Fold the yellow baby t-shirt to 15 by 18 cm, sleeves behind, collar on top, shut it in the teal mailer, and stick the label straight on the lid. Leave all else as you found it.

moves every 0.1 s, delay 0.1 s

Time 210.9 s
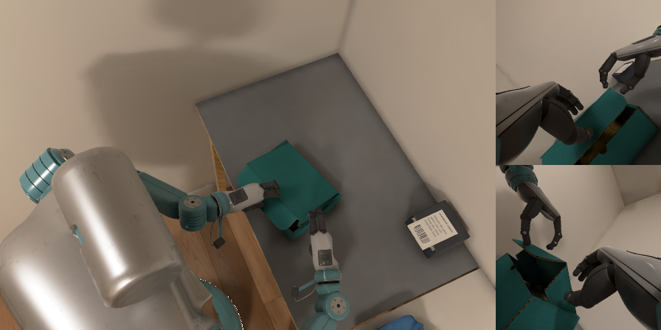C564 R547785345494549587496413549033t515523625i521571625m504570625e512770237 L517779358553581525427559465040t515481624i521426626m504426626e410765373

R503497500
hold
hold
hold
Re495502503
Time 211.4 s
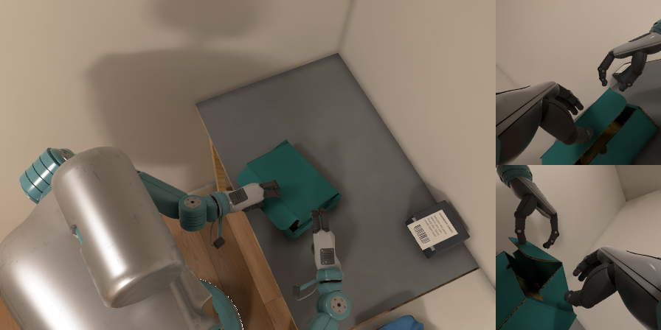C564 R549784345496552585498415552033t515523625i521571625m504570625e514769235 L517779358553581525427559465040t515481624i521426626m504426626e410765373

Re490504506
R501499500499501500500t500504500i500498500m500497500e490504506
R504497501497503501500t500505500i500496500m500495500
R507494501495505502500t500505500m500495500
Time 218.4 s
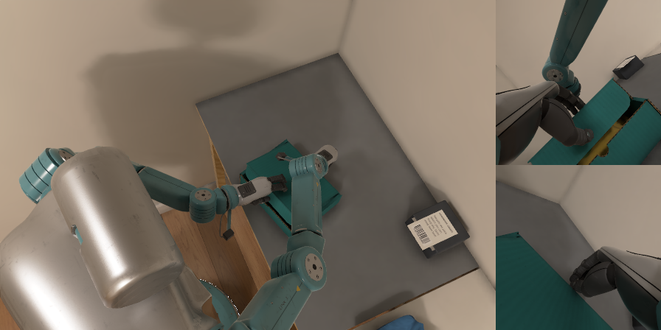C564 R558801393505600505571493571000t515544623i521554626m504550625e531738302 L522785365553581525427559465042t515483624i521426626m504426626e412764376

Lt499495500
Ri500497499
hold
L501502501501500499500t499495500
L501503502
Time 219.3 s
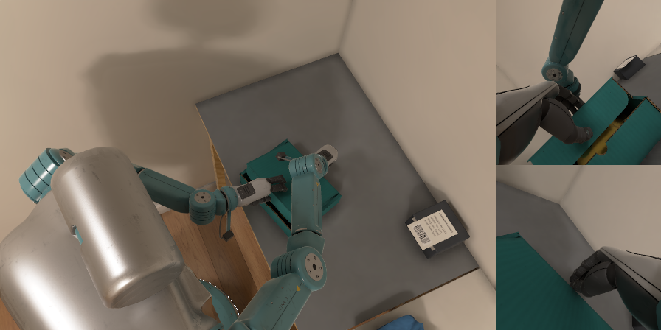C564 R558800393505600505571493571000t515544623i522554626m504550625e531738302 L522786365555579527428561466039t515480624i521426626m504426626e411764375

L500506501503500497500
L500506500503500497500
L500506500503500497500
L500506500502500497500
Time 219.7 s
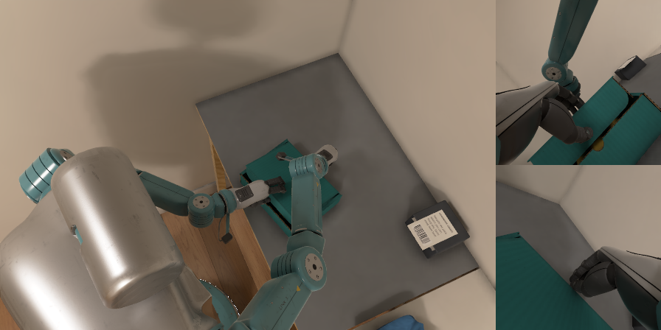C564 R558800393505600505571493571000t515544623i522554626m504550625e531738302 L522788365558576530431565468039t515480625i521426626m504426626e409765373

L500506500502500497500t499498500
L500505500502500497500
L500504500502500498500
L501503501502500498500t499499499
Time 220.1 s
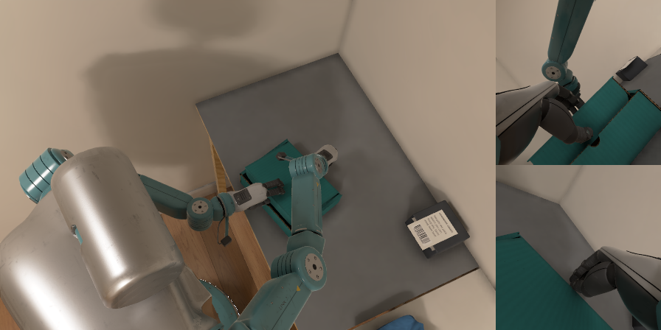C564 R558800393505600505571493571000t515544623i522554626m504550625e531738302 L521790365561573532433568470039t515480625i521426626m504426626e408766371

L501502501i500500499
hold
hold
hold
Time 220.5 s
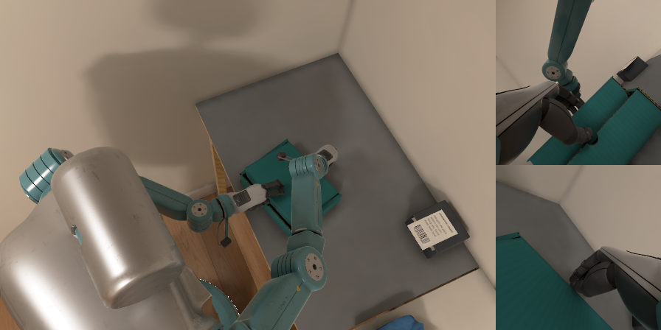C564 R558800393505600505571493571000t515544623i522554626m504550625e531738302 L521791365562572533435570471039t515480624i521426625m504426626e408766371

R500502501 L501500501499500502500i500500501
R501501502 L500500501498500504500t500499501
R501500502e502495503 L500499501497500506500
R502498502e503494503 L500499501496500507500i500501500
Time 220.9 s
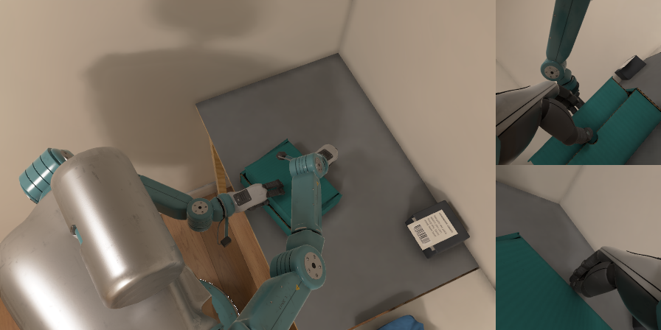C564 R558800393505600505571493571000t515544623i522554626m504550625e530738302 L521791365559575531432566469041t515481624i521424626m504425626e408766371

R504496502e503494503 L500499500496500508500t499499500i500502500
R504495503e503493503 L500500499496501509500
R505493503501501499500e503493503 L500500499495501509500
R507490502501503498500t501503499e504495501 L499501499494500510500t501500500
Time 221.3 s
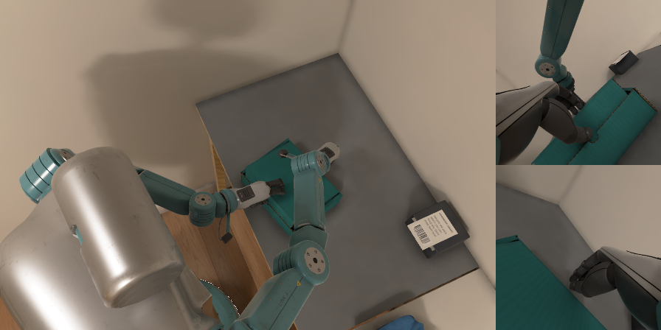C564 R560799394505600505571493570000t515543624i522554625m504550625e531735303 L521791365549583526424556466041t514480625i521424626m504425626e411765374

R509487498502505497500e506499496 L499500499494500509500i500503499
R513483495503507496500 L499502499495501509500
R516479492504508496500 L500502499496501508500m500502499e507499500
R516478490504508496500 L500502498496500507500e504505492
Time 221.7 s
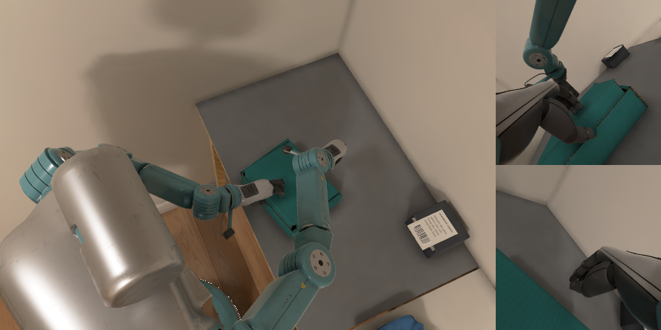C564 R565792393510599508576487564000t515543624i522554625m504550625e534734302 L520791364538591519417542463040t515480625i521426625m504425626e414763377

R516478487504508495500 L501501498497500505500e499513476
R514479484504507494500 L500501499498500503500e494519461
R513481481504507493500 L500501499499500502500m501501500e494521449
R513483478504506492500 L499503500e496518445
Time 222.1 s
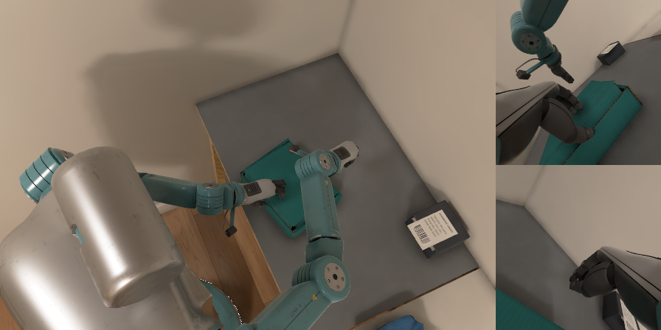C564 R571783387519597513581477554000t515543624i522554625m504550625e541734295 L520791364532594515415535461039t515480625i521426625m504425625e414768368

R514484475505506492500 L499505501500500501500e498512453
R514485473505506492500 L498506501500499502500i499501500e501507467
R514486472504505492500 L498506501500499502500e501503482
R514488472503505492500 L498507502500499502500e501501492
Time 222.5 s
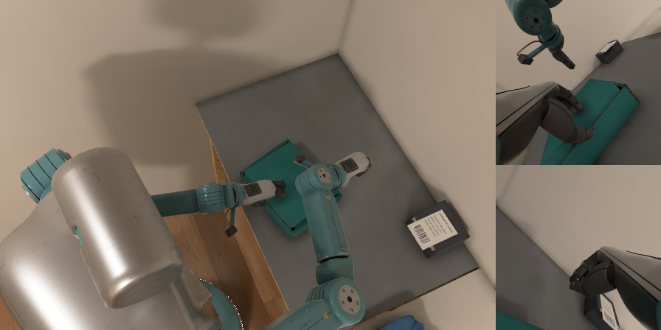C564 R578775376532593518582463544000t515543624i522554625m504550625e548736285 L519793363530594515414533461039t515480625i521427625m505425625e413773349

R513489472503505493500
R512490473503504494500 Li500500501m499501501
R511491476503504495500 L500502500500500501500e501500493
R509493480502503496500 L500503500i501500501e502501487
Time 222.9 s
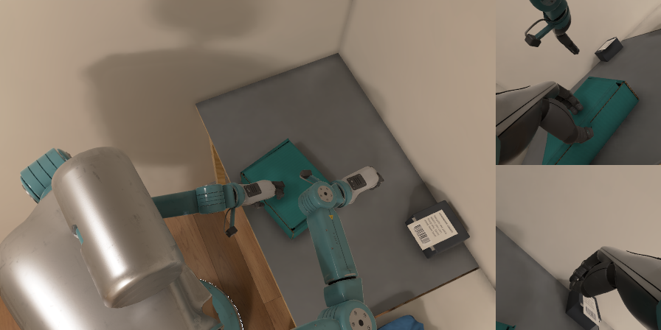C564 R584770364543588520580453537000t515543624i522554625m504550625e553737274 L519794364529595515414532460039t515480625i520427626m504426625e413774347

R505496489501502497500 L500503500i501499500e502501490
R502500496
Lm500501500
hold
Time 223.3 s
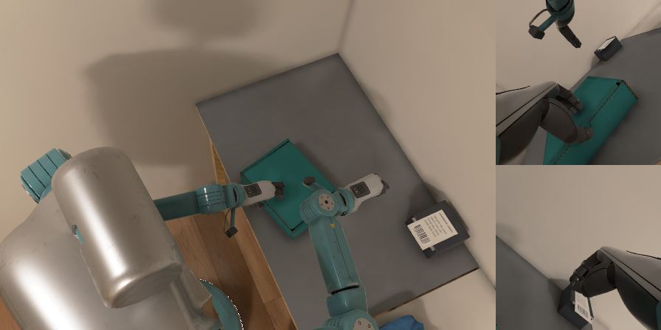C564 R585769360546586520579450534000t515543624i522554625m504550625e554738269 L519795364528595515414532460039t515480625i521426626m504426626e414774343

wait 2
L500502501
L500503501
L500504500m500500499
L500505500e499499507
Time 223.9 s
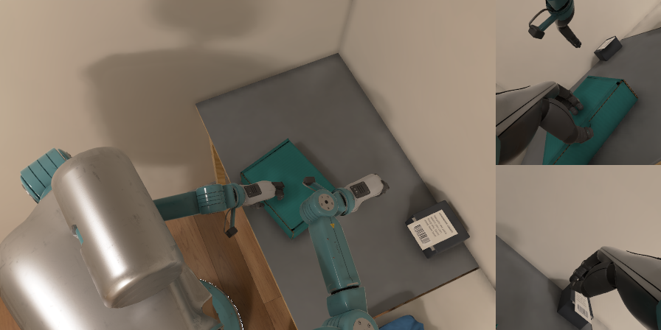C564 R586769360546586520579450535000t515543624i522554625m504550625e554738269 L519795364528595515414532461039t515480625i521426626m504426626e414774344

L500505500e499499511
L500505501e499499511
L500505500e499499509
Le500499508
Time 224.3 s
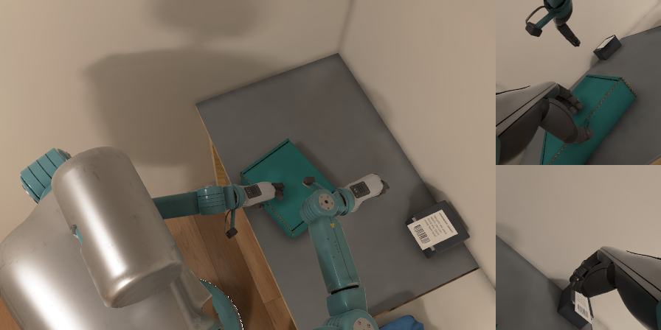C564 R585769360546586520579450535000t515543624i522554625m504550625e554738269 L519797364528595515414532460039t515480625i521425626m504426625e413774347

L500502500m500500501
Li499501499
hold
hold
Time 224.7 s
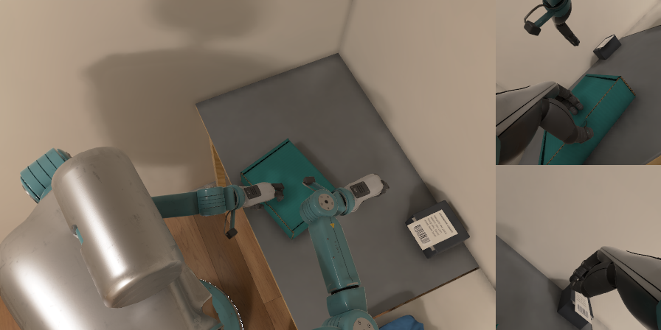C564 R585769360546586520579450535000t515543624i522554625m504550625e554738269 L519797364528595515414532460039t515480625i521426625m504426625e412773349

R502501497 L500499500e499499504
R503503494501500498500t500501500i499500500m500502500 L499498500500500498500i501499501e497499507
R503505492501500497500t500491501i500507500m500509500 L499497500501500497500e495499508
R503505492501500497500t500483501i500511500m500513501 L499496499501500497500e495499508
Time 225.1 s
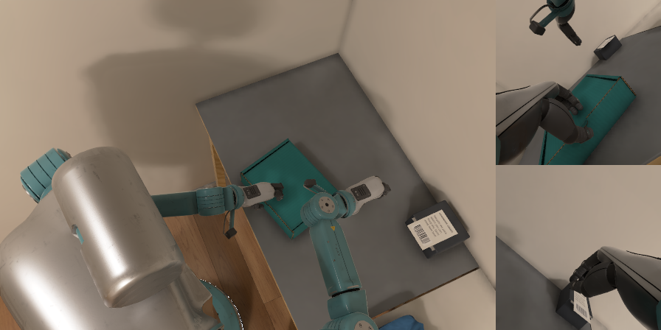C564 R586770359548585521578448534000t515543624i521554626m504551625e554738268 L519797364530594515414533460039t515480625i521426625m504426626e412773350

R504505491502500497500t500482500i500514500m500515500 L499495500501500496500e494498508
R505506490502500497500t500488500m500512500 L498495499501500496500e494498507
R505507489502500496500 L498494499502500496500e494499506
R505507489502500496500 L499494499502501496500e494499506
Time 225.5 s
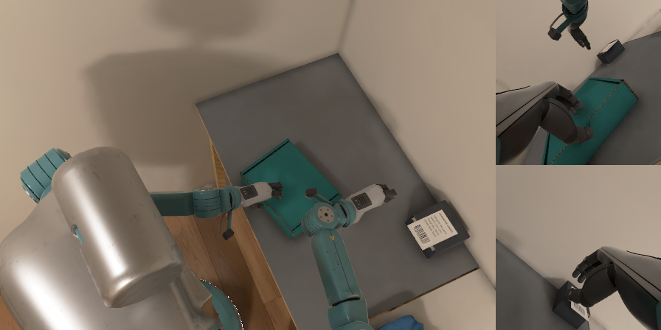C564 R588772355552583523576444533027t515526624i521568626m504567625e555739263 L518795363535592517416539461040t515480625i521425626m504426626e409773353

R506508489502499496500 L499494500502501495500e494499503
R506508489502499496500 L499494500502501495500
R506508488502500495500 L499493501501502495500
R506508488502500495500 L499492503501504495500
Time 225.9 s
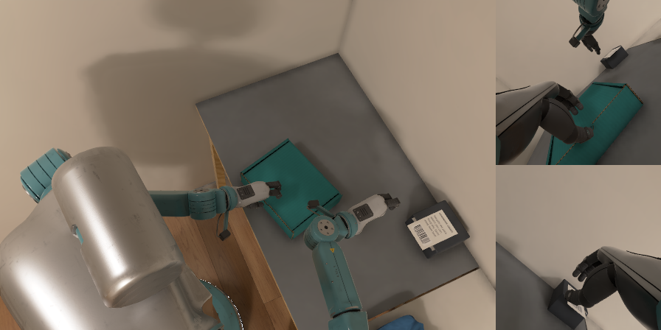C564 R591775350556578526572438532030t515524624i521569626m504569625e555740258 L518792363541589519419545464040t515480625i521425626m504426626e407772355

R507509488502500495500 L498491508502507494500
R507509489502500495500 L497490513502508494500e487490529
R507510489502500495500 L497489518501509494500e487485538
R508509490502500495500 L497490520501509494500e489479545
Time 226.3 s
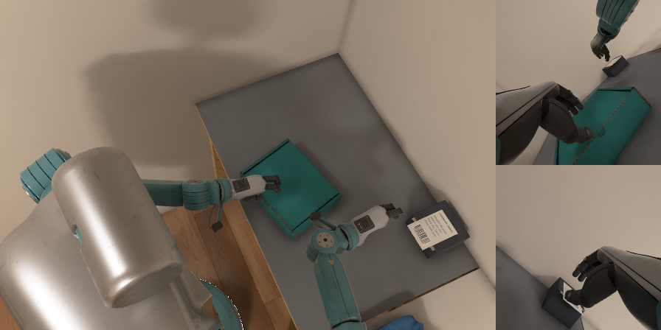C564 R594779345562573528567432530030t515524624i521569626m504569625e554742254 L517788367550585516420553473040t515480625i521425626m504426626e402770362

R505506493 L497494514e493483533
R501502498501500499500 Le497492513
hold
R500500500
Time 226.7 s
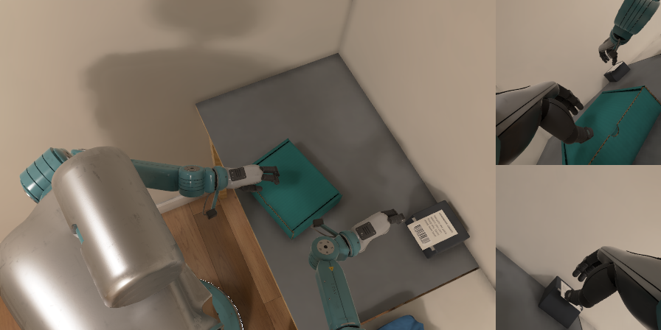C564 R596780343565570529564429529030t515524624i521569626m504569625e553743251 L517785372555582513420557478040t515480625i521425626m504426626e399764375

R501501499 L500500502500501499500t500497500i500504500m500503500
R503504495501500498500 L499496511501504497500t500494500i500507500m500506500e496487520
R506508492502500495500 L497491521501507495500e492476533
R507510491502500494500 L496490526501509494500t500495500i500507500m500506500e490474532
